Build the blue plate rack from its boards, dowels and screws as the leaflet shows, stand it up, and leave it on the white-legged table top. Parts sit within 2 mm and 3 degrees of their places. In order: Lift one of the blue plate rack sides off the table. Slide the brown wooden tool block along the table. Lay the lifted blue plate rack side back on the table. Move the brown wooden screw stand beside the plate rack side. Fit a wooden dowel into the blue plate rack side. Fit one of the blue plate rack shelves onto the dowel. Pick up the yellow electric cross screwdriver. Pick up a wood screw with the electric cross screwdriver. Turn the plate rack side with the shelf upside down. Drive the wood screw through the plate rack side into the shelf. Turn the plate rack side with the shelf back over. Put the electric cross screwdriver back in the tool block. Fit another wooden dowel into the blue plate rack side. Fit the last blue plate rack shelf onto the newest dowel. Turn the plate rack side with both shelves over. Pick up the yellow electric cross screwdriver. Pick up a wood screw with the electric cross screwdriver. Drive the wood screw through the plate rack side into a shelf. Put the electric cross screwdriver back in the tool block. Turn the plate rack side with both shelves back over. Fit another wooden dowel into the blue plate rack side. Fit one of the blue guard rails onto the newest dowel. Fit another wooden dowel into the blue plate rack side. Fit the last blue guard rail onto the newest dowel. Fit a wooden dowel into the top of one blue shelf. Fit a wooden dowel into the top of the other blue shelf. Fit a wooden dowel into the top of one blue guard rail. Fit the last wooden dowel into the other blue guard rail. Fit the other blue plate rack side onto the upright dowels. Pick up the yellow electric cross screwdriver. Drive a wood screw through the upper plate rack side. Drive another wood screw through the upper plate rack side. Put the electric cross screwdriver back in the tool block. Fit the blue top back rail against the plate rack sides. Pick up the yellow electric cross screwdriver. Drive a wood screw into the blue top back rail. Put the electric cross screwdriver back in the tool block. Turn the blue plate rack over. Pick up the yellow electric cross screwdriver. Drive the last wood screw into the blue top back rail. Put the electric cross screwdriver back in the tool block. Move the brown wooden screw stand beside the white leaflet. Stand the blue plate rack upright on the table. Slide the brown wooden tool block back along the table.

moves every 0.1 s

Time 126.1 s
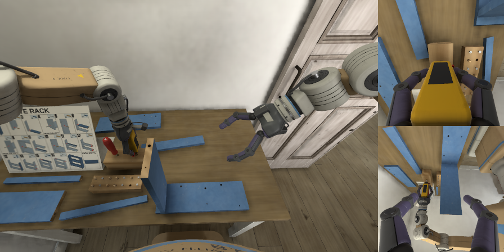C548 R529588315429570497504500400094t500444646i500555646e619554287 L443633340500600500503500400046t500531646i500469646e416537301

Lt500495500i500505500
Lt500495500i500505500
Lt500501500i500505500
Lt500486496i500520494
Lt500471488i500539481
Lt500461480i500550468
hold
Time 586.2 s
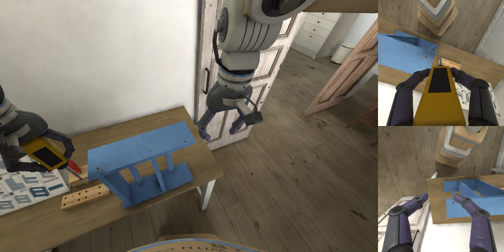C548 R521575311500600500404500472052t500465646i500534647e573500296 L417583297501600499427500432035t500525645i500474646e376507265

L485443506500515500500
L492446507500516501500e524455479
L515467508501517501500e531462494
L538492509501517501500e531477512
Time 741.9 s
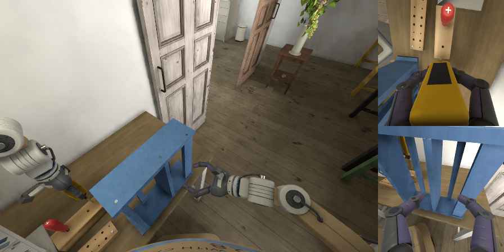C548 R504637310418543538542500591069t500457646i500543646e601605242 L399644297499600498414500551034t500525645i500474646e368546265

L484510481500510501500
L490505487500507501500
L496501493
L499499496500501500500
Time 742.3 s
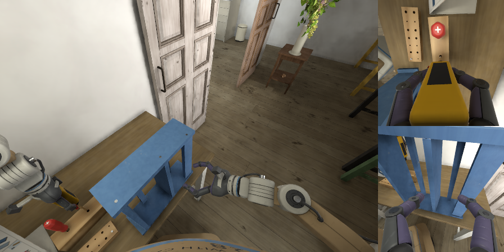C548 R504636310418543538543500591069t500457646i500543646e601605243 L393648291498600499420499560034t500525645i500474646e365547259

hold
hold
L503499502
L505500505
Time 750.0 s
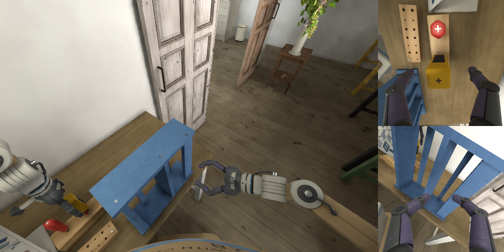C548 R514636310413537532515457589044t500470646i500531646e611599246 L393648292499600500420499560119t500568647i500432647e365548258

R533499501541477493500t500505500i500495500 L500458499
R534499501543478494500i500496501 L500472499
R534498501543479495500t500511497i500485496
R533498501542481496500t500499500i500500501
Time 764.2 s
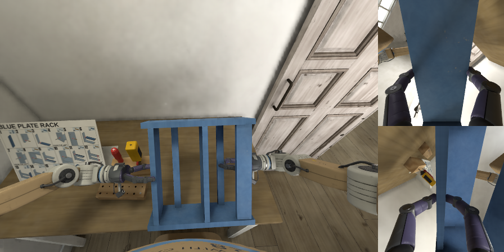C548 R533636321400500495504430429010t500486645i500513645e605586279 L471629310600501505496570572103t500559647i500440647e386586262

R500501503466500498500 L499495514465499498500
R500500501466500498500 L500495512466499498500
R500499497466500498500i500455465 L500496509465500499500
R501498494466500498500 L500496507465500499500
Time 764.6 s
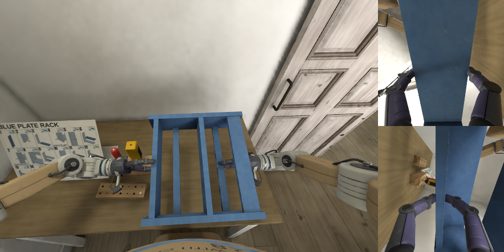C548 R533638322400500495501402479010t500485645i500512645e601587280 L471628316600500504499598521103t500560646i500441647e390586266

R501497491467500499500 L500497504466499499500
R501496488466500499500 L500498500466499499500i500563487
R501495485466500499500 L500499497466500499500
R501494482466500499500 L500499495467500498500
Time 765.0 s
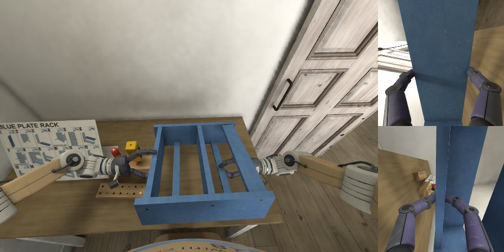C548 R533638317400500496498405531010t500485645i500512645e603587279 L471628317600500505501595469103t500560646i500441647e393588267

R501493479467500499500 L501499491467500499500
R502492477467500499500 L501499488467500499500
R502491475467500499500 L501500485467501499500
R501491474467500499500 L501500482468501499500
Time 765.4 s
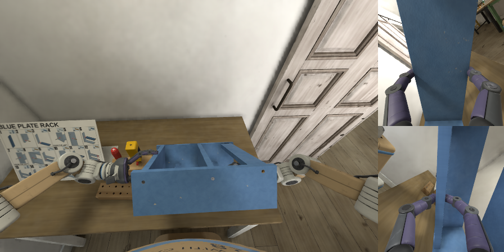C548 R534636307400501496496432574010t500485645i500512645e609589271 L471629312600500504503566425103t500560646i500441647e394590264

R501490472467500500500 L501501480468500499500
R501489471467500500500 L501501478469500498500
R501490473469500500500 L501500477471501498500
R501491477474500500500 L501499480476501499500
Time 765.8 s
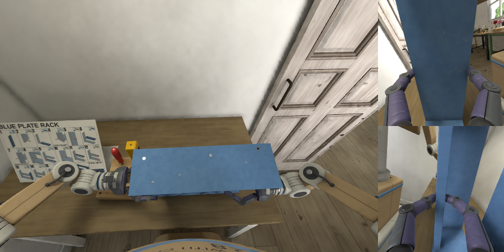C548 R534634297400501496496474596010t500485645i500512645e614592260 L471631304600500504504525403103t500560646i500441647e394595257

R501492482481500500500 L501500484482501499500
R501496486486500500500 L501502487487500499500
R501506488488500500500 L500511489490500499500
R500515490489500500500t500536477 L500519490491501500500
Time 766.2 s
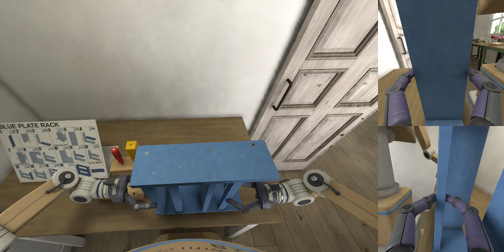C548 R535636291400501496496496600010t500485645i500512645e615594254 L472636299600500504504502400103t500560646i500441647e395597254

R500510494494500500500 L499513494
R500502497 L499503497500500500500
hold
hold
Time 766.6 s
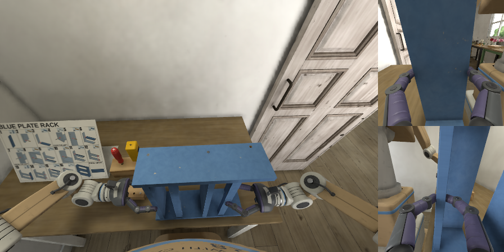C548 R535638290400501496496500600010t500486645i500513646e613595255 L472638298600500504504498400103t500560646i500440647e396597255

hold
hold
hold
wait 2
R500499499501500501500 L500498498503500500500
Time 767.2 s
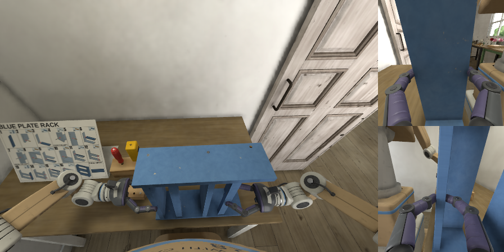C548 R535638290400501496496500600010t500486645i500513646e613595255 L472638298600500504504499400103t500560646i500440647e396597255

R500502499502500502500 L500500498504500501500
R500504499503500501500 L500501499
R500503499 L499501499504501500500
R500500499 L499500499
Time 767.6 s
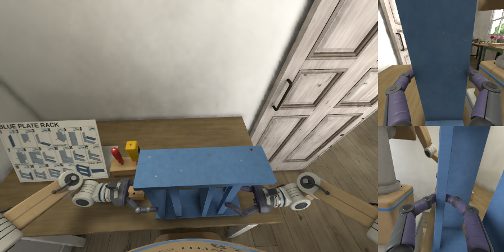C548 R535641290400500496496497600010t500486645i500513646e611595258 L472640298600501504504502400103t500560646i500440647e397597256

hold
hold
hold
R500499499t500520490i500473486 L500499498501500500500t500476501i500534500
Rt500501500i500499500 Lt500501500i500500501
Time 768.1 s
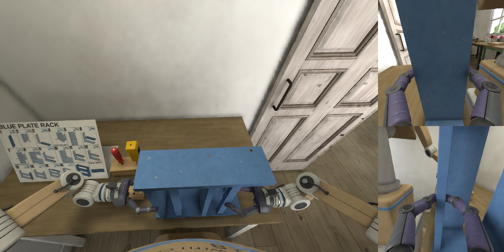C548 R535641290400500496496497600010t500486645i500513646e611595259 L472640298600501504504502400103t500560646i500440647e397597257

Rt500498500i500502500 Lt500502500i500498500
Rt500496500i500503500 Lt500504500i500497500
R500499498500500500500t500489500i500511500 Lt500511499i500491500
Rt500487501i500514500 Lt500511499i500489499
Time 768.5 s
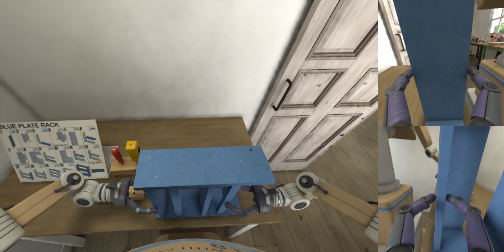C548 R535641291400499496496497600022t500480645i500518646e611595259 L472640298600501504504503400116t500566646i500433647e397597258

Rt500493501i500510500 Lt500506500i500494500
Ri500504500 Li500501500
hold
Lt500499500
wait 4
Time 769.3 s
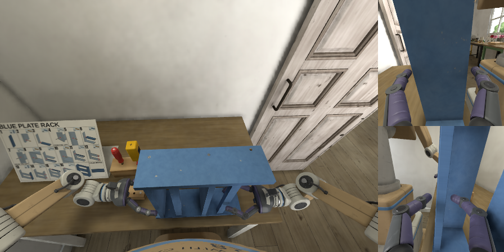C548 R535641291400499496496497600039t500472646i500528646e611595259 L472640298600501504504503400125t500571646i500430647e397597258

R512499500 L488498498
R524499500 L476498498
R528499500 L471498498
R526498500 L473498498
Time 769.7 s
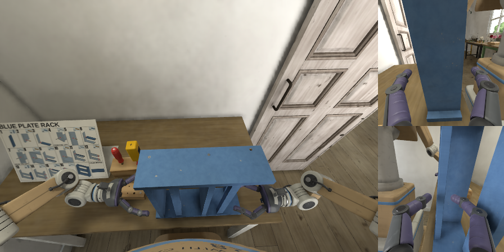C548 R543641291400499496496497600039t500473646i500528646e613592263 L464640298600501504504503400125t500571646i500430647e394594260

R516498500 L483498498
hold
hold
hold
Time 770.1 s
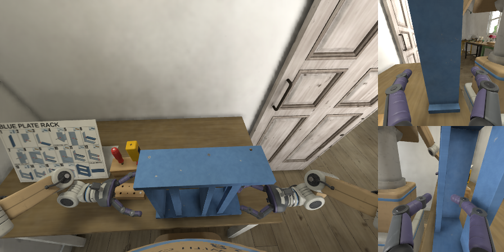C548 R547641291400499496496497600039t500473646i500528646e614590265 L459640298600501504504503400125t500571646i500430647e393592262

R500498499
L501496499500500501500t500494500i500505500
L499488504499500507500t500488500i500511500e485499484
L495478511498500513500t500489500i500511500e477494475
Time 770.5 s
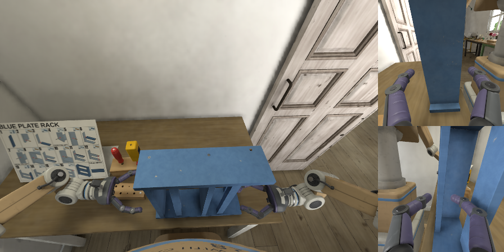C548 R548641291400499496496497600039t500473646i500528646e614590265 L459639298600505503503502400113t500565646i500436647e390592258

L491471518498500520500t500492500i500510499e476490480
L490468522499500524500t500495500i500510500e479485493
L491469524499499525500t500495500i500511500e481478507
L492472524498499524500t500494500i500512500e484471520
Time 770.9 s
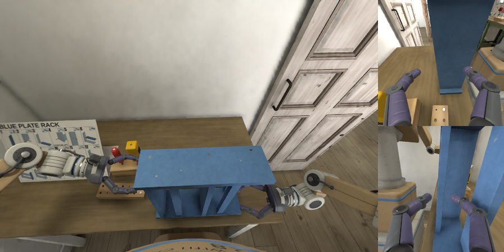C548 R548641291400499496496497600039t500473646i500528646e614590265 L456627308593537503503501400090t500555646i500449647e381585254

R500499499 L492475524498499524500t500493500i500511500e489467530
L492479523498499525500t500492500i500505500e496466535
L493483523498499525500t500492500i500504500e503465540
L493487522498499525500t500492500e510465542
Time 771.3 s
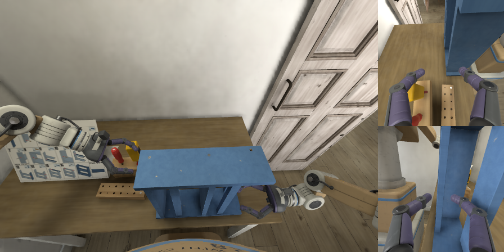C548 R548641291400499496496497600039t500473646i500528646e614590265 L451619320570571503505499400069t500544646i500459647e378571268

L493490523498499525500t500495500i500515498e517465543
L493494523498499526500t500500499i500501500e525464544
L493498523498500526500t500499500e531464541
L494501522499500525500e536464538
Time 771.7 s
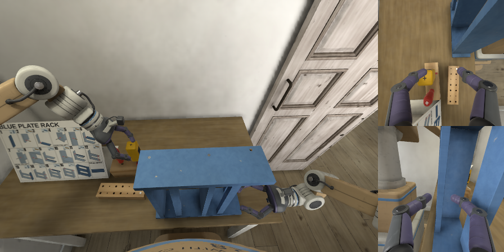C548 R547641291400499496496497600039t500473646i500528646e614590265 L447618329543590501506498400062t500542646i500463647e387556285

L494505522499499525500e542466534
L494509522499499525500e550469531
L495510518499499522500e551479525
L496509514500499518500e546486518
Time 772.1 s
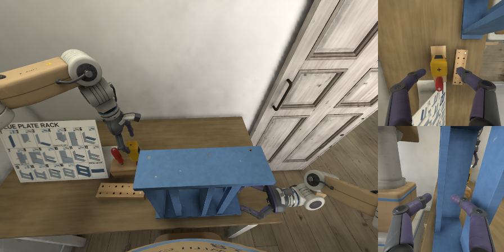C548 R547642291400499496496497600039t500473646i500528646e614590264 L443623339506600499508499400063t500540646i500460647e405543298

L497506508501500511500
hold
L499500497500500500500
hold
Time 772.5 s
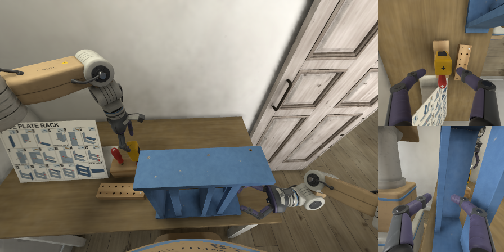C548 R547642291400499496496497600039t500473646i500528646e614590264 L442624341500600500508500400063t500540646i500460647e412541300

L500502498
L500513497e503504500
L499527496500499499500e504507502
L499535497e507513501
